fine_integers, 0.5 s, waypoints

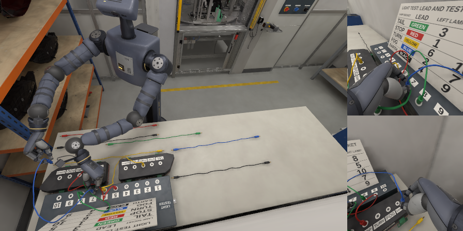R 718 21 184, 11 60 -80, 98 -17 0, 1, tips 14 35 125, 16 58 126, 6 45 64, -10 43 57, -21 41 52. L 707 258 109, 59 19 -78, 31 -95 0, 0, tips 16 -37 124, 16 -58 125, 6 -45 63, -10 -43 56, -22 -42 51. Base. Camera 682 621 908, -55 -26 -79, -50 86 6
71816,2097,18376,-20223,-16994,-6852,124,1425,3506,12460,1623,5762,12623,634,4496,6356,-1039,4310,5708,-2150,4117,5178,70712,25838,10946,-28413,-4502,-9905,0,1628,-3724,12365,1606,-5772,12531,648,-4455,6282,-995,-4341,5576,-2184,-4192,5103,0,0,0

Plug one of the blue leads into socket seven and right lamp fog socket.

72101,2194,18193,-20228,-16983,-6810,0,1579,4495,12163,1766,4743,12297,632,4497,6369,-1050,4323,5694,-2151,4171,5104,70564,25915,11075,-28463,-4488,-9787,25,1618,-4504,12077,1708,-4761,12131,648,-4354,6981,-995,-4141,6076,-2184,-4092,5303,30,0,0
